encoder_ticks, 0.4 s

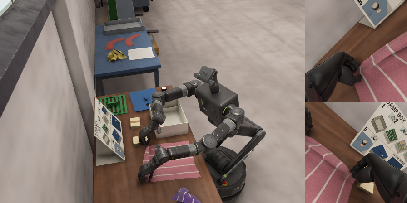R joints 106 7 -79 70 51 -96 79, 664 -8 59, 0 1 -100, 93 -37 0, 0, tips 14 39 125, 24 50 126, 5 51 126, -12 47 122, -27 49 109. L joints 100 17 -61 31 75 -65 -19, 782 204 15, 0 0 -100, -88 47 0, 23, tips 15 -27 125, 21 -64 126, 4 -65 125, -13 -64 122, -28 -68 109. Torso joints 135. Base. Camera 1220 1210 1356, -38 -72 -58, -86 51 -7
3259,2122,1150,2840,2633,959,2949,0,14,39,125,24,50,126,5,51,126,-12,47,122,-27,49,109,3185,2245,1350,2406,2906,1308,1836,23,15,-27,125,21,-64,126,4,-65,125,-13,-64,122,-28,-68,109,135,0,0,2048

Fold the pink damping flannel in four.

3259,2122,1150,2838,2633,959,2948,0,17,62,116,20,37,120,5,45,122,-12,48,122,-27,49,109,3184,2240,1351,2396,2907,1312,1830,7,15,-34,125,21,-54,126,4,-57,125,-13,-54,122,-27,-60,109,135,0,0,2048
